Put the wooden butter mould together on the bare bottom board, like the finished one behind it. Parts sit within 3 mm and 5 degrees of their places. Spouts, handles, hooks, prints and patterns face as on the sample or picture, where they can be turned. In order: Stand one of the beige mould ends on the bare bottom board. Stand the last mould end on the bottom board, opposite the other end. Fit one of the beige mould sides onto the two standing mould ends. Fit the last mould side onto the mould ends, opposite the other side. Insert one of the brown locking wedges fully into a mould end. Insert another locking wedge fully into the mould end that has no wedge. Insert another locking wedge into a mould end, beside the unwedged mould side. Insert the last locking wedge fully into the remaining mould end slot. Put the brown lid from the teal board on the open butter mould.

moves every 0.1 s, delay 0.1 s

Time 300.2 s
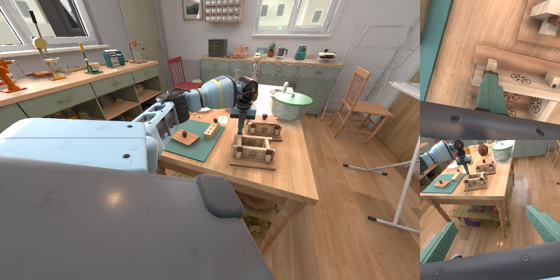C537 R574534208505540592600497496110e564567103 L539601400500600500599500483000e471552364 E569537

L493485511506504498500
L486492521511506497500
L483497527514508497500
L482499529515509496500
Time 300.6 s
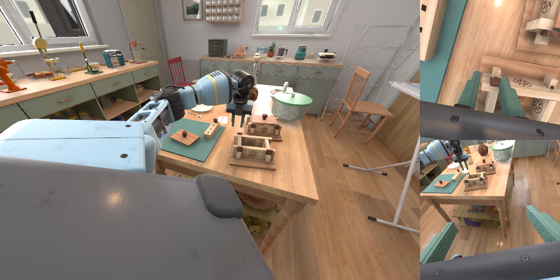C537 R574534208505540592600498496110e564567103 L535596406503599511597500477037e467550364 E569537

L482500529515509495500
L482500528515509495500
L483500528515509494500
L483500528515509494500
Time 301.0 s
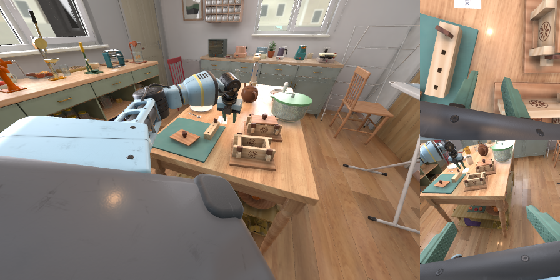C537 R574534208505540592600498496110e564567103 L527596419513594532593500463038e454549364 E569537

L483501528515509493500
L483501527514509493500
L483501527514509492500
L484501526514509491500
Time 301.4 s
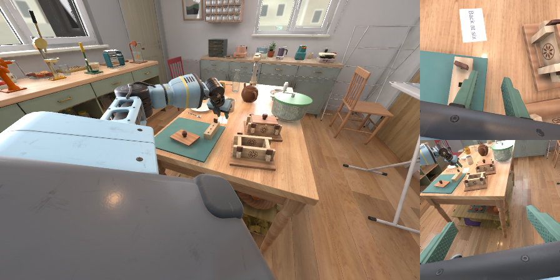C537 R574534208505540592600498496110e564567103 L520596431528582549587500451038e442546361 E569537

L485503525512509492500
L487504522511508492500
L491506516508505494500
L494507510505503496500
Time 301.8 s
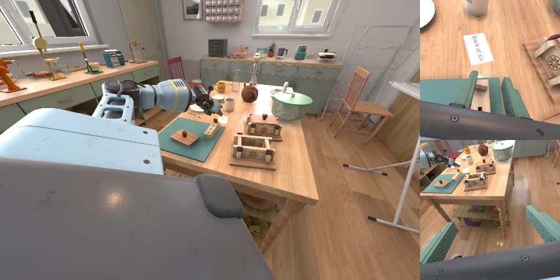C537 R574534208505540592600498496110e564567103 L513598441544568558580500440038e434543358 E569537

L497505504
hold
L501500500
hold
L501501500
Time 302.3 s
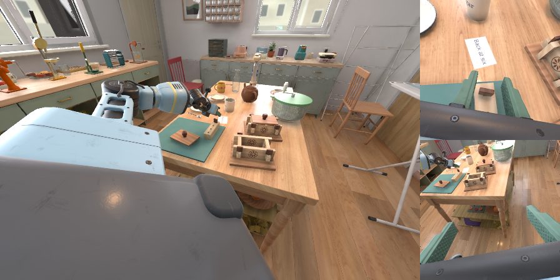C537 R574535208505540592600498496110e564567103 L512599443546566559579500439038e434543358 E569537

L500507500
L500514500
L500516501
L500514501
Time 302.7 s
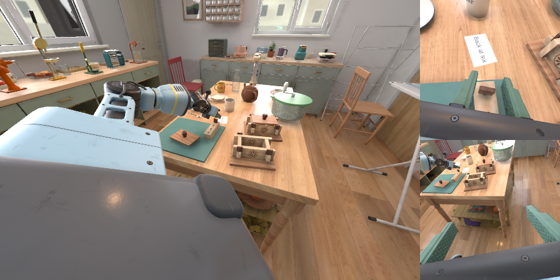C537 R574534208505540592600498496110e564567103 L512603443546566559579499439038e435544358 E569537

L500508500
L500503499
hold
L500500500500500500462
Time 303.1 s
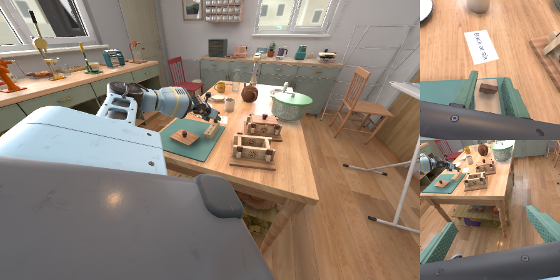C537 R574535208505540592600498496110e564567103 L512606443546566559579499439038e436544359 E569537

hold
L500500500
hold
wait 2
L500500500500497500500
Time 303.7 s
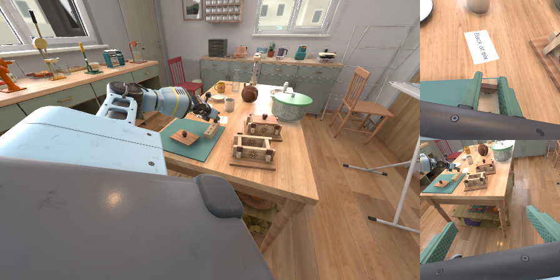C537 R574535208505540592600498496110e564567103 L512606443546566559579499439025e436544359 E569537

L500499500500494500500
L499496501500490500500
L499491501500488500500
L500479500500492500500
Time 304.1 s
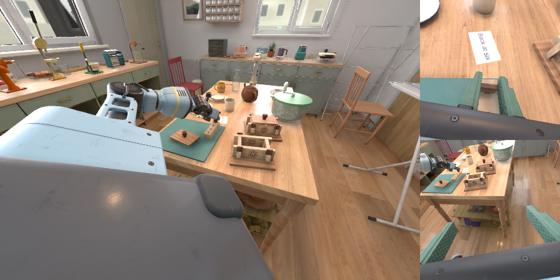C537 R574535208505540592600498496110e564567103 L512606443541566563584499446025e436545359 E569537

L502469499500496500500
L511470491500497500500
L523476483500497500500
L533484476500495500500
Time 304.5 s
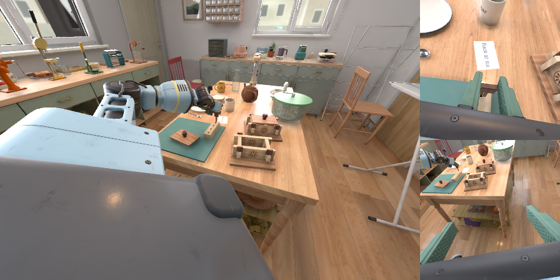C537 R574534208505540592600497496110e565567103 L514595442535566567589500454025e435543359 E569537

L539491473500494500500
L541495472501493500500
L541496471501493500500
L540496470500494500500e533510507
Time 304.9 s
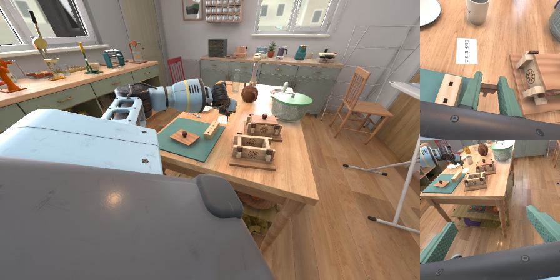C537 R574535208505540592600498496110e564567103 L530590431529566570592500462025e444547361 E569537

L540496470500494500500e537507506
L541496470500493500500
L542498470500493500500
L541499470500493500500
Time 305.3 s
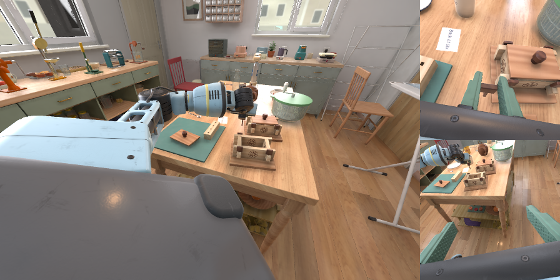C537 R574535208505540592600498496110e565567103 L548588417522565572596500471025e460551364 E569537

L539501471501494500500
L536504473501494500500
L531507477500495500500
L521509485500497500500e525503494
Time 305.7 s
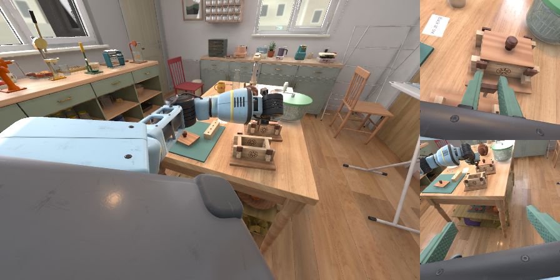C537 R574534208505540592600498496110e564567103 L565588405514565575598500481025e480556363 E569537

L511511492
L504507497
hold
hold
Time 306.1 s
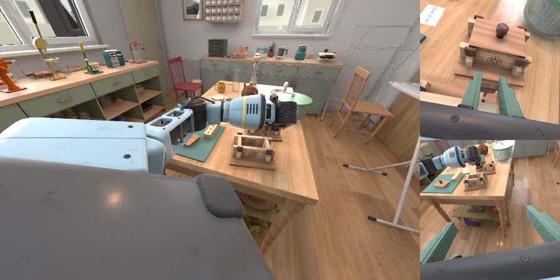C537 R574535208505540592600497496110e564567103 L571592400512565575599500484025e487557361 E569537

L500502497
L499505493500501500500
L499506493
L499506495500501501500
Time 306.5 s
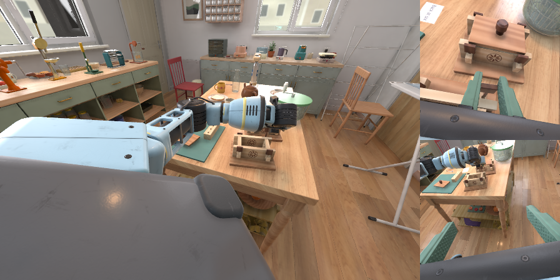C537 R574535208505540592600498496110e564567103 L571594398513565575598500483025e487558361 E569537

L500506497
L500506499
L500506501498500500500
L500507502497500500500
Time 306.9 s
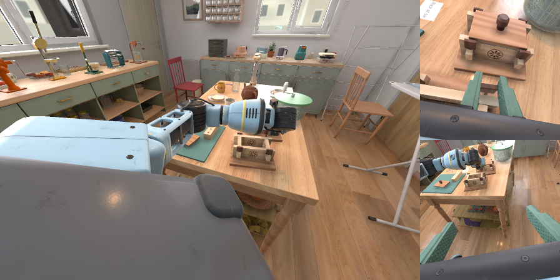C537 R574535208505540592600498496110e564567103 L571596397513565575598501482025e487558361 E569537

L500509502
L500511501498500501500
hold
hold
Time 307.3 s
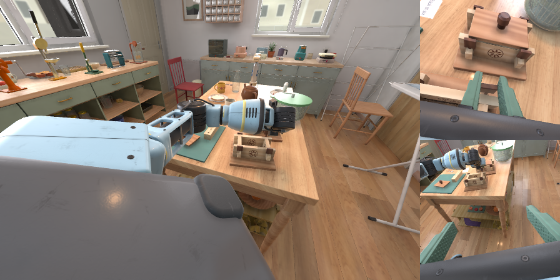C537 R574535208505540592600497496110e565567103 L571597398513566574598500482025e487559361 E569537

L500506500
L500502500
L500501499500501501500
L500500497502501500500
L500500497503500499500
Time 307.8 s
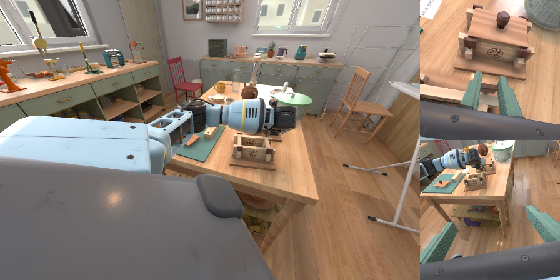C537 R574535208505540592600498496110e564567103 L571596397513566574598501482025e487559361 E569537

L500500497503500499510
L500500498501500500509
L500500500500500500500
hold
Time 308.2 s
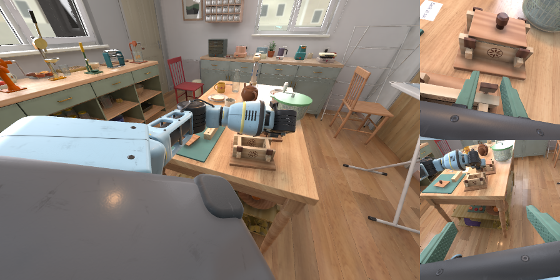C537 R574535208505540592600498496110e564567103 L571596396514564576598501481034e486559361 E569537

hold
hold
L500492500
L499485500499500500500
L499486500494500501500
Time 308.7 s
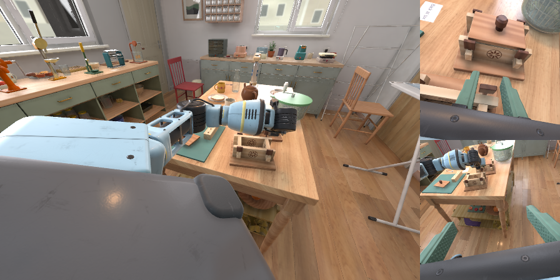C537 R574535208505540592600498496110e564567103 L571594397514564576598500481034e486559361 E569537

L500492500487500503466
L500496499484500504500
L500498499483501503500
L500501498482500503500
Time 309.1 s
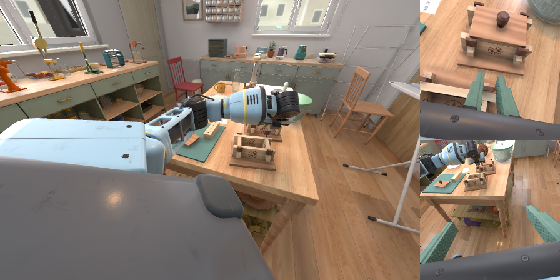C537 R574535208505540592600498496110e564567103 L571591396511577562598501481012e488556361 E569537

L500502498482500503500
L500502498482500503500
L499503499482500504500
L499502498482500504500
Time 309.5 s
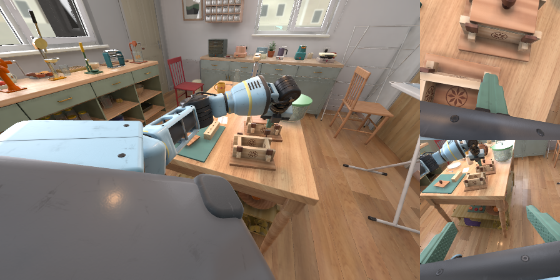C537 R574535208505540592600498496110e564567103 L571591396507592539598500481000e491554360 E569537

L500501498483500503500
L500501498483500503500
L499501498483500503500
L500501498487500502500
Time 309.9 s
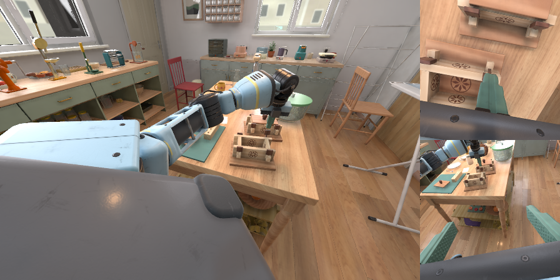C537 R574535208505540592600498496110e564567103 L571592395502599513598500481000e499552357 E569537

L500503498491500502500
L500506500495500501500
L500510501
L500511502
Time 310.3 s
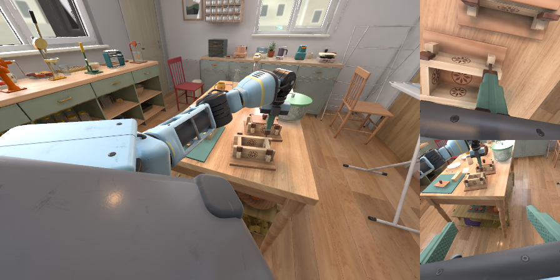C537 R574535208505540592600498496110e564567103 L570594395500600501598500481000e506550354 E569537

L500510503500500500500
L500513502
L500518502500500501500
L500522502
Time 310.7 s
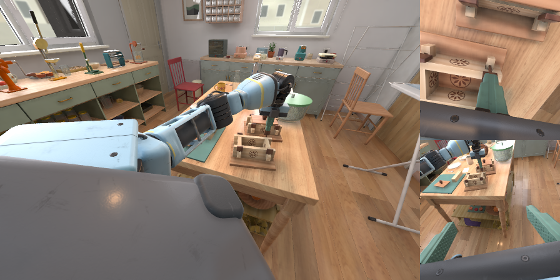C537 R574535208505540592600497496110e565567104 L571596396501600501598499481000e506551354 E569537

L500525501
L500529501
L500531502
L500531501
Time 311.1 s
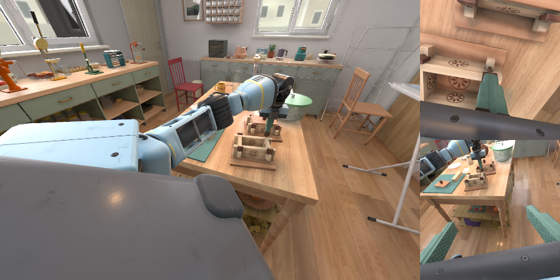C537 R574535208505540592600497496110e565567104 L571598396502600501598499480000e507552354 E569537

L500527501
hold
hold
L500528501
L500531501
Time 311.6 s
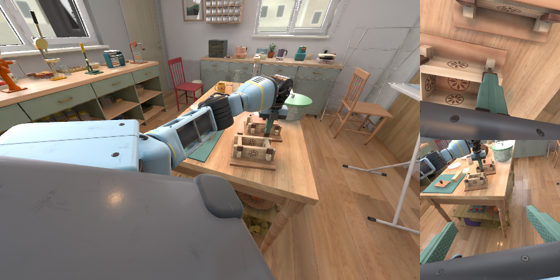C537 R574535208505540592600497496110e565567104 L571599396501600501598499480000e508552354 E569537

hold
hold
hold
L500527500
L499522500
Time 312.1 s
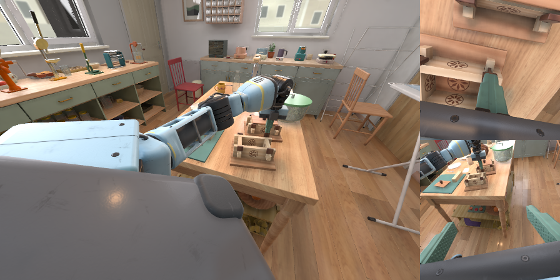C537 R574535208505539592600497496110e565567104 L572599397502600501598499480000e508552354 E569537

L499517500
L499513500
L499508500
L499504500
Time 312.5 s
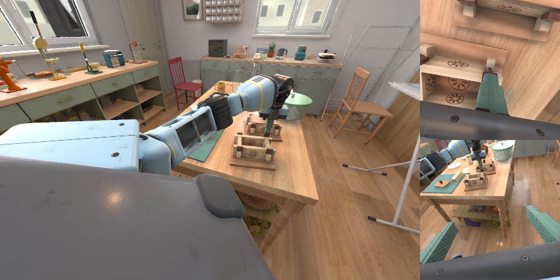C537 R574535208505540592600497496110e565567103 L571598396501600501598500480000e507552354 E569537

L499503500
L499502500
L499500499
L499499499
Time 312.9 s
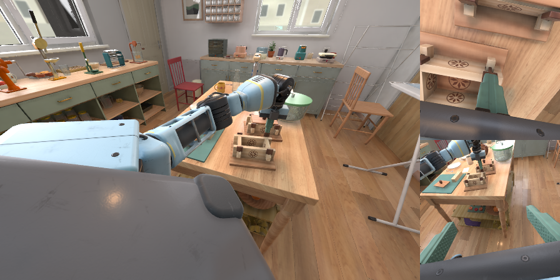C537 R574534208505540592600498496110e564567103 L571598395500600501598500480000e506552354 E569537

L499499500
L500498499
hold
hold
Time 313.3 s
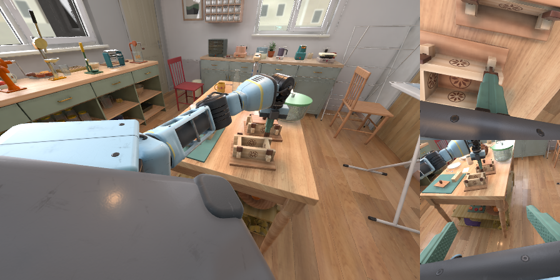C537 R574534208505540592600497496110e564567103 L570597394500600501598500481000e505552354 E569537

hold
L500503501
L500505501
L500506501500502500500
L500506501500503500500
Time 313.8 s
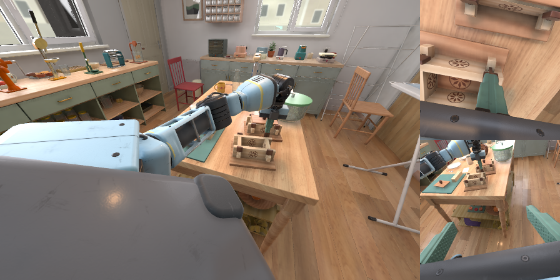C537 R574534208505540592600497496110e564567103 L570598395500600501598500481000e505552354 E569537

L500507500500503501500
L500507500499503501500
L500508500
hold
